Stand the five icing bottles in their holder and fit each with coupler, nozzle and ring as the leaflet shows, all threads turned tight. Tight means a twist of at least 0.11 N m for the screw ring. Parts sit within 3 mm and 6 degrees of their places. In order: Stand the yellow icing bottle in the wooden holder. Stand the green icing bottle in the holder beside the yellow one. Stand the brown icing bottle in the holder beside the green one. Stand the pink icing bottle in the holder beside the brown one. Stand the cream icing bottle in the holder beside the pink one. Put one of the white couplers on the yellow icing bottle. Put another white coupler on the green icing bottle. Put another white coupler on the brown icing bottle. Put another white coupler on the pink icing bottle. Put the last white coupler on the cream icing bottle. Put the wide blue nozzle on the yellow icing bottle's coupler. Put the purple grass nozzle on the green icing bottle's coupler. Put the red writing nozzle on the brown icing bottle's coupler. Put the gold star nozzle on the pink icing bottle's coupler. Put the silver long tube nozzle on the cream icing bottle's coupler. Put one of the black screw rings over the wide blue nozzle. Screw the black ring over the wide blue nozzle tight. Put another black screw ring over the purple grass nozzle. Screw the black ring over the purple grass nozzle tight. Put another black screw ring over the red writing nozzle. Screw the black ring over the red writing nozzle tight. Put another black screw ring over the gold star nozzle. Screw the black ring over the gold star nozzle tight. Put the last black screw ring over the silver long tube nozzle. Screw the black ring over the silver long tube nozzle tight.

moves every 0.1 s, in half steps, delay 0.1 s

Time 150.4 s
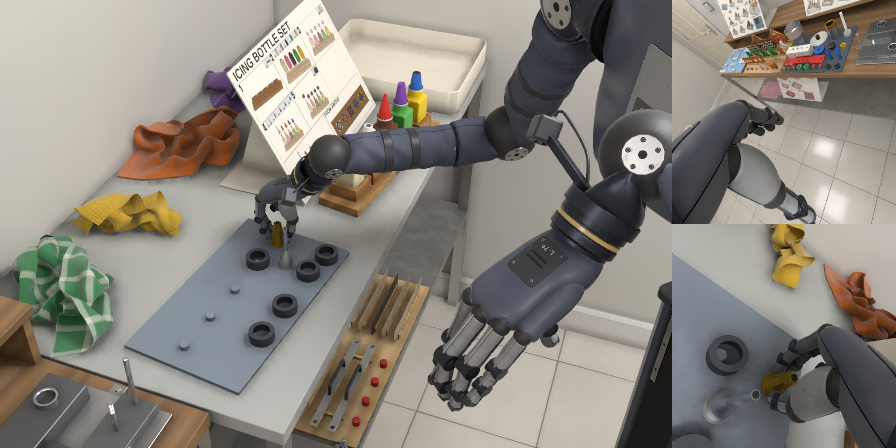C537 R475739554500600500413500549017t514530625i524562626m506563626r490540566l479539560e576687558 L539638383500600500590500544096t515512623i521394624m504394625r487393622l472396602e618620344

Rt501505499i499497499m500499499l500500499
Rt501511497i499495499m500499498r500500498l500500498
Rt501512497m500498498r500500497l500500497
Ri499494499
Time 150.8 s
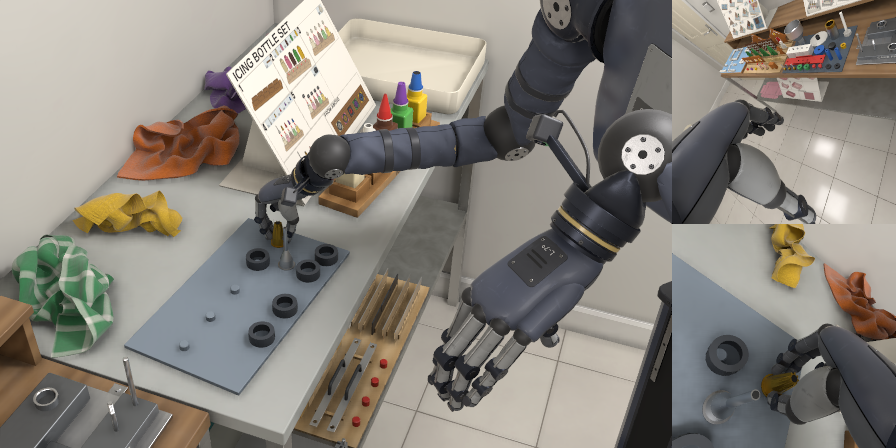C537 R475739554500600500413500549017t514531624i524562626m506562625r490540565l479540559e576687558 L539638383500600500590500544096t515512623i521394624m504394625r487393622l472396602e618620344

Rt501509498i499494498m500496499r500500497l501500497
Rr500500497
Rl501500498
Rt502510498r500500497l500500498
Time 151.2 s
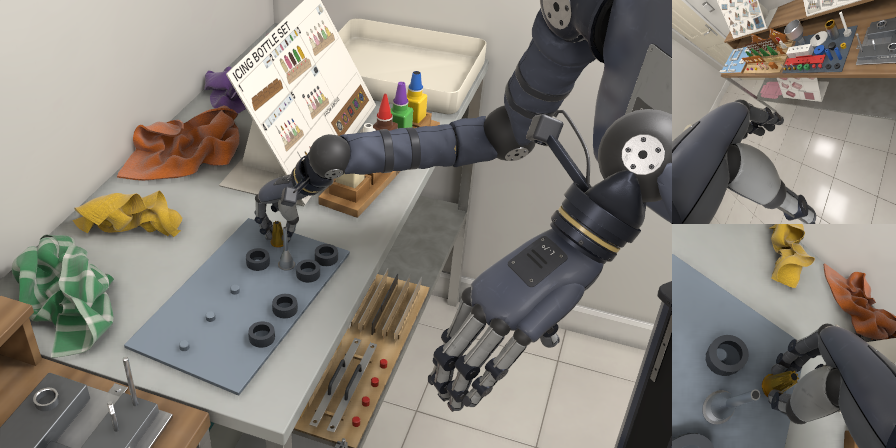C537 R475739554500600500413500549016t514531624i524561626m506562625r491540561l479540556e576687558 L539638383500600500590500544096t515512623i521394624m504394625r487393622l472396602e618620344

hold
R502488504r499500497l500500498
R505468508
R516448519r500501498l500501498
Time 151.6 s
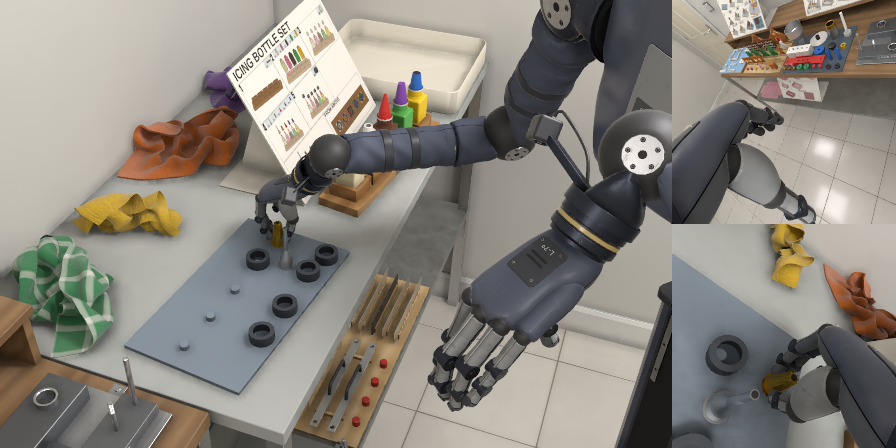C537 R476738554500600500413500549016t514531625i524561626m506562625r490540559l479540553e577687559 L539638383500600500590500544096t515512623i521394624m504394625r487393622l472396602e618620344

R529434537e525482544
R540430549e536476553
R549432558t501511497i499493498m499495498r499501499l500501499
R553438566t502512496
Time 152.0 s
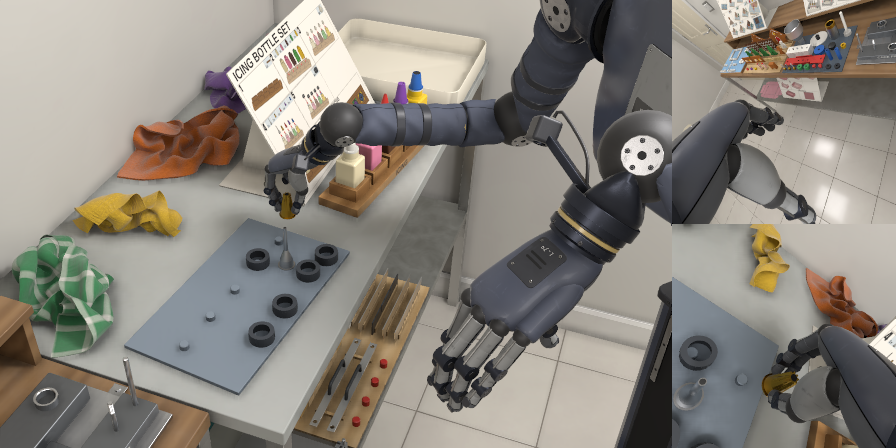C537 R483724563500600500413500549016t514531625i524561626m506562625r491541557l479541552e584682569 L539638383500600500590500544096t515512623i521394624m504394625r487393622l472396602e618620344

R554444569t502513496r499501499
R555448567m500495498r500502499
R556450570
R557450571
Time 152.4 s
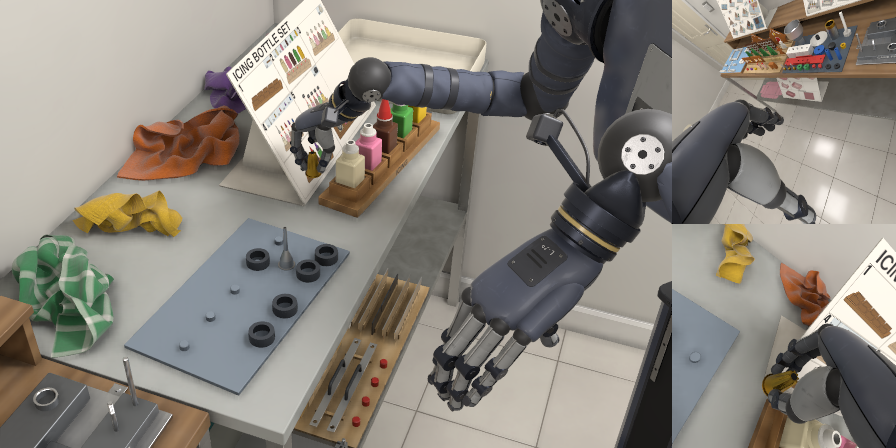C537 R495711578500600500413500549016t514532624i524561626m506562625r490542556l478541551e597676578 L539638383500600500590500544096t515512623i521394624m504394625r487393622l472396602e618620344

R557452571
R557456571
R558460574e557464519
R557474571e555466513
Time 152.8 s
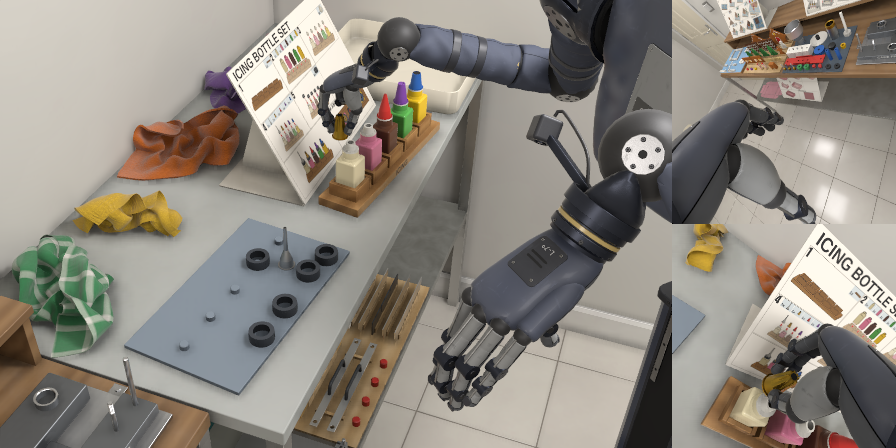C537 R507701593500600500413500549016t514532624i524561626m506562625r490543556l478541551e609669582 L539638383500600500590500544096t515512623i521394624m504394625r487393622l472396602e618620344

R553492566
R539514550
R523530528
R510530511
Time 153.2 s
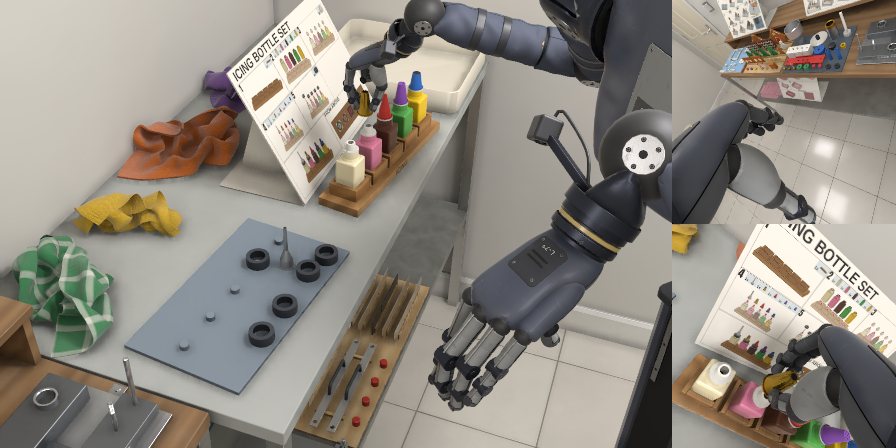C537 R517701606500600500413500549016t514532624i524561626m506562625r490543556l478541551e617666582 L539637383500600500590500544096t515512623i521394624m504394625r487393622l472396602e618620344

hold
hold
R500500500
hold
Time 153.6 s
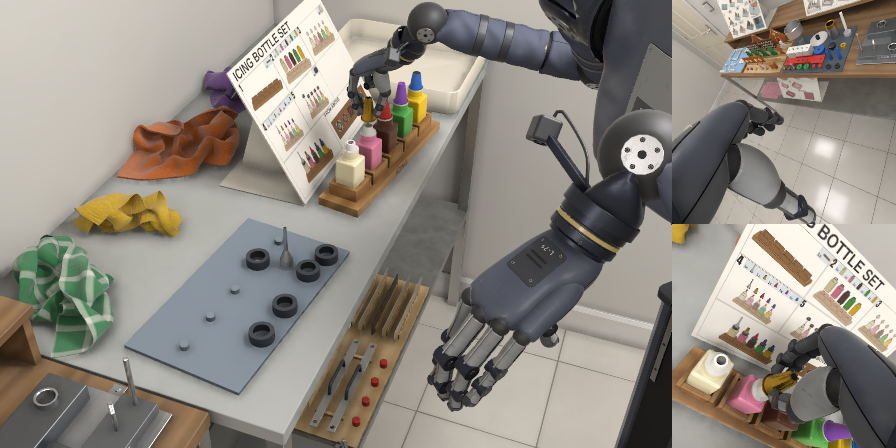C537 R518704606500600500413500549016t514532624i524561626m506562625r490543556l478541551e618666581 L539638383500600500590500544096t515512623i521394624m504394625r487393622l472396602e618620344

R500510500
R500524500
R500530500
R499528497
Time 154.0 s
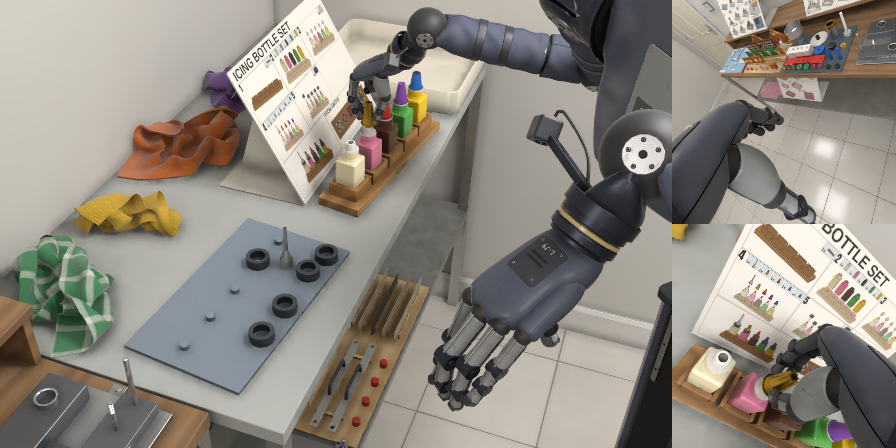C537 R518708606500600500413500549016t514532624i524561626m506562625r490543556l478541551e618667580 L539638383500600500590500544096t515512623i521394624m504394625r487393622l472396602e618620344

R501522498
R500514500
R500506500
R500502500
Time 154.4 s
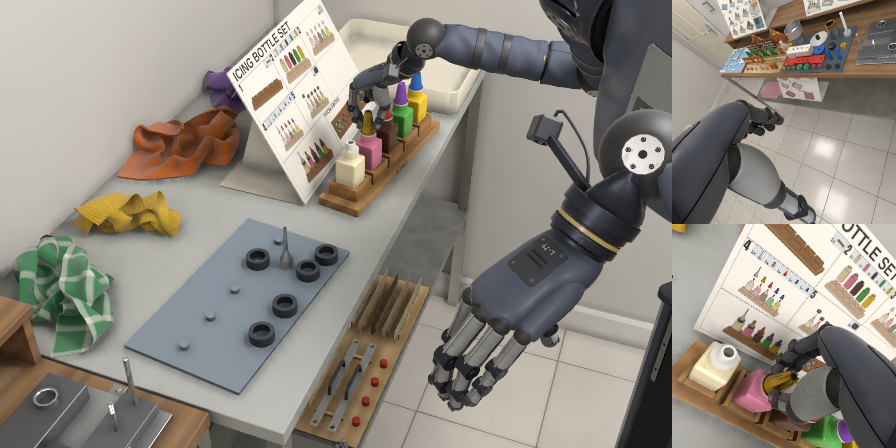C537 R518711606500600500413500549016t514532624i524561626m506562625r490543556l478541551e618668579 L539637383500600500590500544096t515512623i521394624m504394625r487393622l472396602e618620344

hold
hold
R500498500t501508498i499494499m500496499
Rt500502500i500498500m500499500
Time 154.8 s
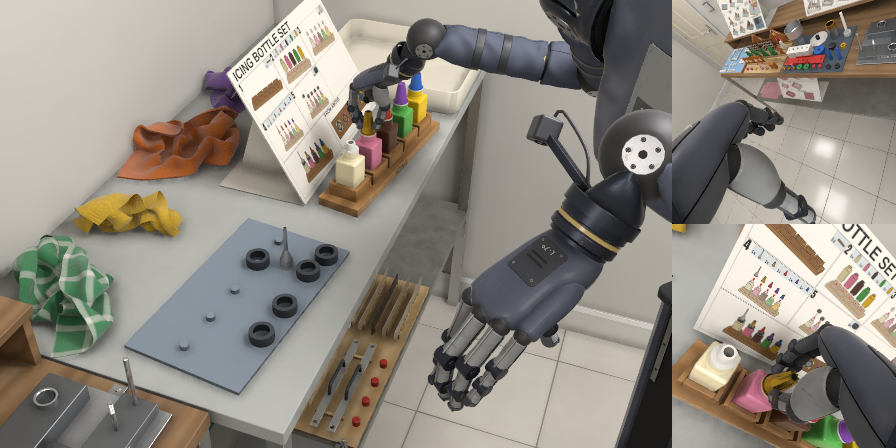C537 R518711606500600500413500549016t514531624i524562626m506562625r490543556l478541551e618668579 L539638383500600500590500544096t515512623i521394624m504394625r487393622l472396602e618620344

R500498500t500499500i500501500m500501500
R500498500t500498500i500503500m500502500
Rt500497500i500504500m500504500
Rt500496500i500505500m500505500
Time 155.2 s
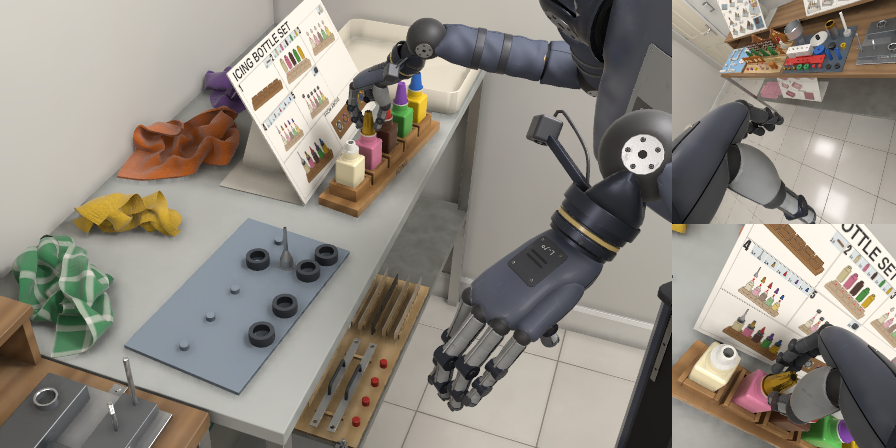C537 R518711606500600500413500549021t514529625i524564626m506564626r490543556l478541551e618668579 L539638383500600500590500544096t515512623i521394624m504394625r487393622l472396602e618620344

Rt501490500i500510500m500510500r500499502l501498503
R500496500r500498506l501498506
R498482496t501494500r500498505l500499504
R493468489500498500500r500497504l500499502
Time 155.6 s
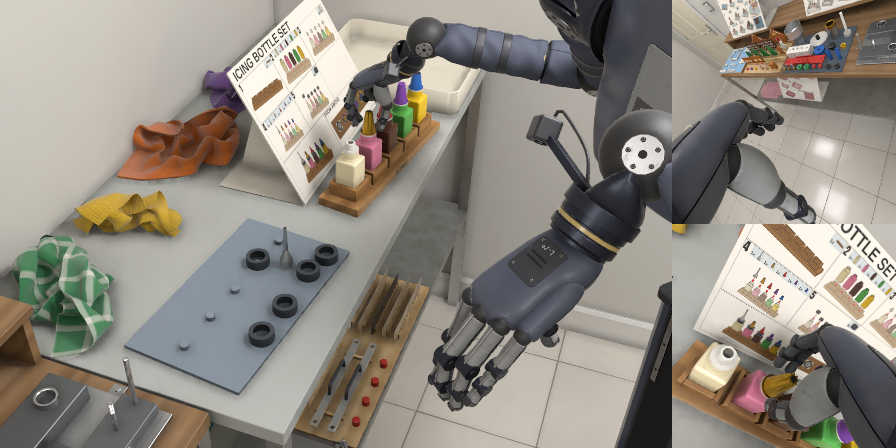C537 R518709606500600500413500550039t515520625i524574626m506574626r490541561l479539556e618668579 L539638383500600500590500544096t515512623i521394624m504394625r487393622l472396602e618620344

R482470468500488500500r500498503l500500502
R473480448500478500500r500499503
R469492441500472500500i499500500
R466498441500468500500l500500502
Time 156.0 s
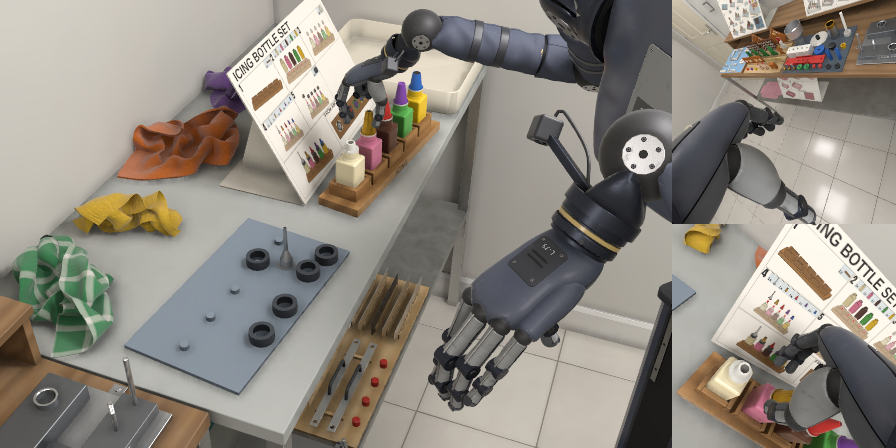C537 R513705596500600500407500537040t515519625i524574626m506574626r490539564l478539557e615667582 L539638383500600500590500544096t515512623i521394624m504394625r487393622l472396602e618620344

R468504442500464500500r500501502
R468506445500464500500
R472508447500464500500
R472508450500464500500l501500501
